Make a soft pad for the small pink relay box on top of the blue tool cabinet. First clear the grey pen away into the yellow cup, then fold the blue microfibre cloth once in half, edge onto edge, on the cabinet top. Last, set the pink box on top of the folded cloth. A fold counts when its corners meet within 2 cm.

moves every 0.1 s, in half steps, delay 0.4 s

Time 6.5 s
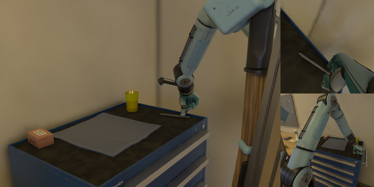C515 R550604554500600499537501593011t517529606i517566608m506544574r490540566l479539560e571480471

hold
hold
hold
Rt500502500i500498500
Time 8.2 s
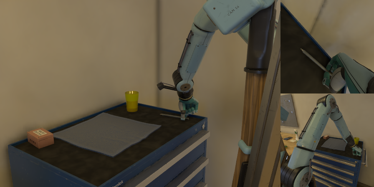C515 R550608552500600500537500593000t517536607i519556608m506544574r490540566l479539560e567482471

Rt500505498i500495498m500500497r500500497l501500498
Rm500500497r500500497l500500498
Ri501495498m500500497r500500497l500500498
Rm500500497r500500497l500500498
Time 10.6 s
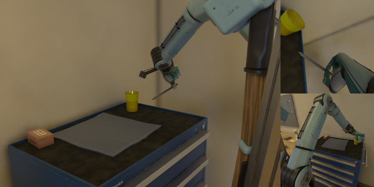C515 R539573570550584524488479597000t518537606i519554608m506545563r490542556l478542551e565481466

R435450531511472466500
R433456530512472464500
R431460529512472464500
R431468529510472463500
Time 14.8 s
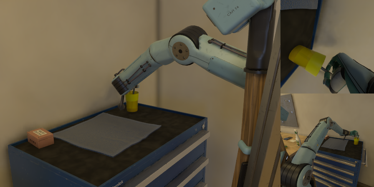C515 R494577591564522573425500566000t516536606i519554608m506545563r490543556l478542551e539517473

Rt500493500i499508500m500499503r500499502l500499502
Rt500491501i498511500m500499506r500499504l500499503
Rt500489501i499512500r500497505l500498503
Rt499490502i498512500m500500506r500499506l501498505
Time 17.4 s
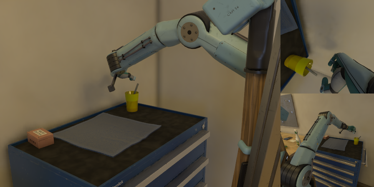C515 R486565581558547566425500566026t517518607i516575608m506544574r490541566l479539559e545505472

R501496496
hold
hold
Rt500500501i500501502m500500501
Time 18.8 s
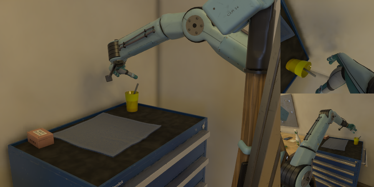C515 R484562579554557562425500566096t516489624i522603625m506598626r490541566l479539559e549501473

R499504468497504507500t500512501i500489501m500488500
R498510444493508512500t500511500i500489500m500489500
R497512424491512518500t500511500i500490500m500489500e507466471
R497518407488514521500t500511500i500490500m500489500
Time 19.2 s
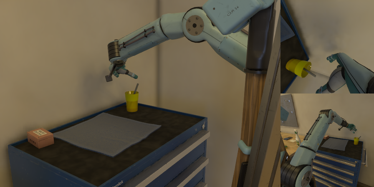C515 R484562579554557562425500566096t515491624i524603625m506602625r490541566l479539559e549501473

R496520392486516525500t500511500i500490500m500489500
R494524380486518527500t500506500i500489500m500489500
R496524376486520527500t500504500i500495500m500495500
R494526374485520529500t500503500i500495500m500496500
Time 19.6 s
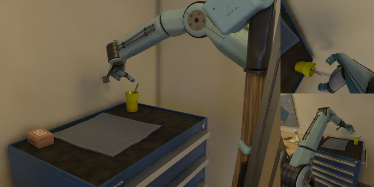C515 R483564569552564556428497570068t515506624i524589625m506588625r490541566l479539559e550498469

R496526375485520529500t500504500
R496526375485520529500t500504500
R496526375486520527500t500504500i500498500m500498500
R496526375483520528500t500499500i500499500m500500501
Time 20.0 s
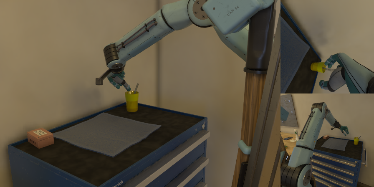C515 R482569548546576545437492577049t515514624i524578625m506577625r490541566l479539559e551490461

R496526375483520528500t500500501m500501500
R496528375483520528500t500500501m500501500e511476459
R496528375486520527500t500501500e509478459
R496528375486520527500e509480459
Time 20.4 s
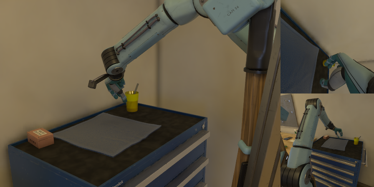C515 R480575526537587533448489585042t515518624i524575625m506575625r490541566l479539559e552484451

R496526375485520529500
R498528375485520529500
R497528377486518527500
R498526388486516525500
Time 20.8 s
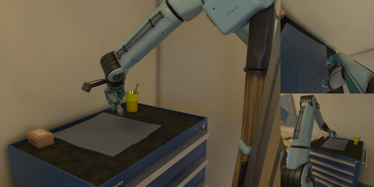C515 R479580504524595521461490591042t515518625i524575625m506576625r490541566l479539559e554479443

R498522403488514521500
R499516423489512517500
R499512440493510512500
R501506464495506509500
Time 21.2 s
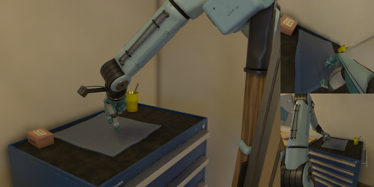C515 R477586482509599511473492596042t515518624i524575625m506576625r490541566l479539559e555476435

R501502481
hold
hold
hold
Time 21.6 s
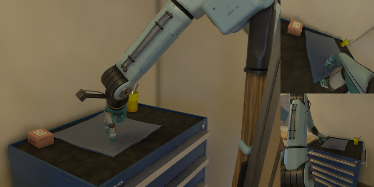C515 R476589468500600505481495598042t515518624i524575625m506576625r490541566l479539559e555475429

hold
hold
R502500501
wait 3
R503508499
R503522499
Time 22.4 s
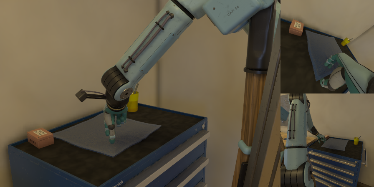C515 R476589467499600504481496598042t515518624i524575625m506576625r490541566l479539559e556475429

R503538499501500498500
R503548499
R502550501
R503546499
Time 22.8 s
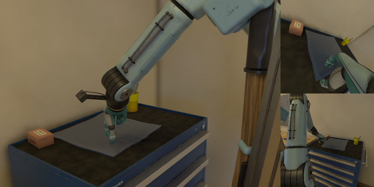C515 R476590467499600504481496598042t515518624i524575625m506576625r490541566l479539559e555475429

R501536498
R501526498
hold
hold
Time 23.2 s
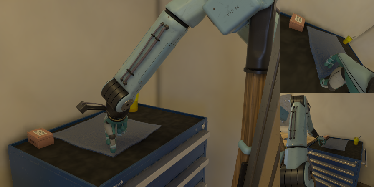C515 R477599468500600504481496598042t515518624i524575625m506576625r490541566l479539559e551479428

R503500499
hold
Ri500501500
Rt500502500i500498500m500498500
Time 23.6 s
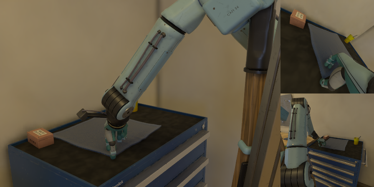C515 R476603467500600504481496598042t515518624i524575625m506575625r490541566l479539559e548482428

R501500503t500505500i500495500m500495500
R500502504
R500502506t500505500i500495500m500495500
R500504506t500504500i500495500m500495500
R500504506t500505500i500495500m500495500
R500502506t500505500i500495500m500495500
R502502507t500506500i500495500m500495500
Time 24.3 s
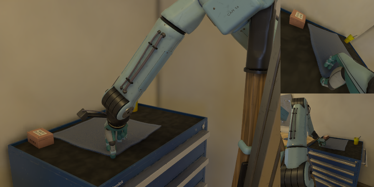C515 R476603468499600504481496598035t515522624i524571625m506572625r490541566l479539559e548482428

R500504506t500506500i500495500m500495500
R500504506t500505500i500495500m500495500
R500504506t500505500i500495500m500495500
R500504506t500506499i500495500m500496500
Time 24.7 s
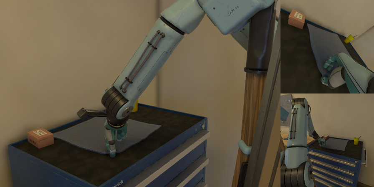C515 R476603469499600504481496598025t515526625i524565625m506566625r490541566l479539559e548482429

R500502506t500506499i500495500m500496500
R500502504t500506500i500495500m500496501
R500504504i500495500m500496501
R500504504t500505500i500495500m500496500
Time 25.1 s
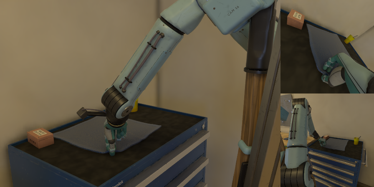C515 R476603471499600504481496598013t515531625i524559625m506560625r490541566l479539559e547482429

R500504506t500507500i500495500m500495500
Rt500508499i500495499m500495500
Rt500504499i500495499m500495500
Rt500508498i499498499m500498499
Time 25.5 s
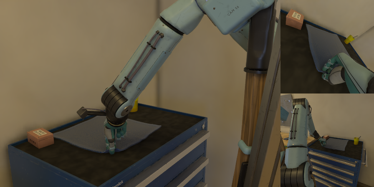C515 R476603472499600505481495598003t515535625i524553626m506554625r490541566l479539559e547483430

Rt501521493i497493497m499494496r500500499l500500499
Rt503534487i495488495m499488493r500500497l500500497
R502496501t505542480i494483492m498484490
R501488503500496500500r500500497
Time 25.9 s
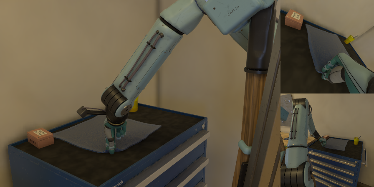C515 R475603473499600504481496598001t515534626i525549625m506551626r490541566l479539559e547483430

R500478506502490501500m500485491r500500497l501501498
R494458511500484500500i494483492l501501498
R489438517500478500500t504541480r500500497l501501498
R477422528500472500500l500500498
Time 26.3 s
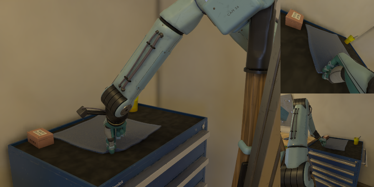C515 R475603473499600504481496598000t515536626i523549625m506550625r490540563l479540556e547483430

R467412537500466500500r500501497l500500498
R453414546498462499500l500500498
R442420553498462499500r500501498l500501498
R429432557498462499500r500501498
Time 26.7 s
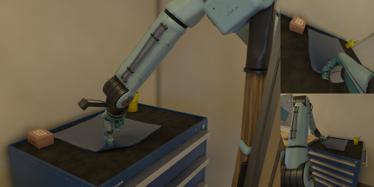C515 R474596475499600504471496596000t515536626i524549625m505549625r490541560l479541554e551479432

R422444558500462500500
R418458563500462500500r499501499
R414470564499462502500r499501499
R410484562497462501500
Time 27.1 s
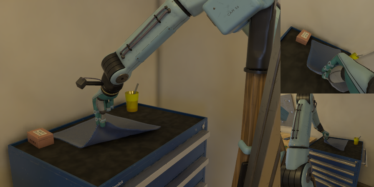C515 R465581483499600503451497587000t515537626i524549625m505549625r490541557l478541551e557475439

R408498561497462501500
R410518558500462500500
R411534554500462500500
R419554544499462502500
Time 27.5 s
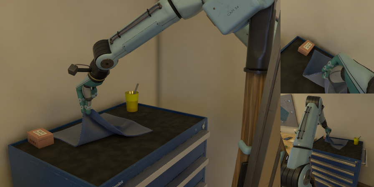C515 R450575494499600502432498574000t516537626i524549625m505549625r490543556l478542551e556481452

R428568537497462501500
R445576526499466502500
R460574515499470502500
R474560507499476502500
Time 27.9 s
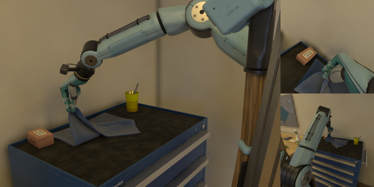C515 R434578504500600501417499556000t516537626i524549625m505549625r490543556l478542551e549497467

R484546503500482500500
R493526497
hold
hold
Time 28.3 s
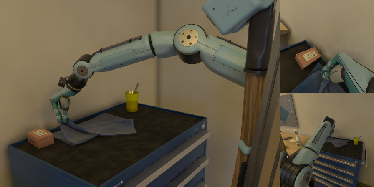C515 R424591509500600500408500539000t516537626i525550626m505549624r490543556l478542551e542517477

R503498499
hold
R503498499499498502500
R500500496500496500500
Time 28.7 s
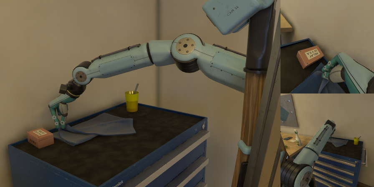C515 R423596509500600500406500533000t516537626i525550626m505549624r490543556l478542551e540524479

R498506493500492500500
R497510490500488500500
R497510490500486500500
R497510490500484500500
R495512490500484500500
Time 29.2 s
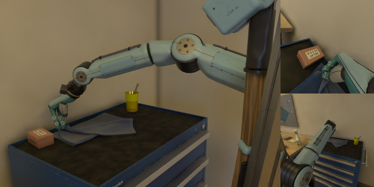C515 R422596509500600500405500532000t516537626i525550626m505549624r490543556l478542551e540525479

R497512492500486500500
R497508492500488500500
hold
hold
